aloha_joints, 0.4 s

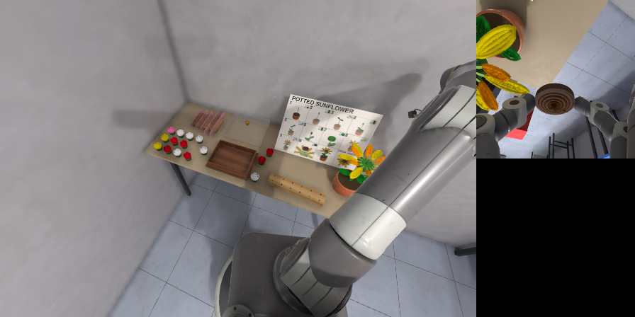R joints 40 43 -1 64 -47 104 9, 485 -461 257, -33 -6 -94, 17 -99 0, 51, tips 0 -39 175, 30 108 171, 0 35 178, -30 106 172. Torso joints 702. Base. Camera 13 164 811, 58 6 -81, 10 -99 0
[0.702, 0.753, -0.015, 1.110, -0.826, 1.815, 0.161, 0.33, 0.000, -0.039, 0.175, 0.030, 0.108, 0.171, 0.000, 0.035, 0.178, -0.030, 0.106, 0.172, 0.702, 0.000, 0.000, 0.000]

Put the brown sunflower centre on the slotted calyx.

[0.623, 0.539, 0.041, 1.395, -0.834, 1.678, 0.091, 0.24, 0.000, -0.031, 0.174, 0.030, 0.109, 0.170, 0.000, 0.022, 0.175, -0.030, 0.109, 0.169, 0.702, 0.000, 0.000, 0.000]
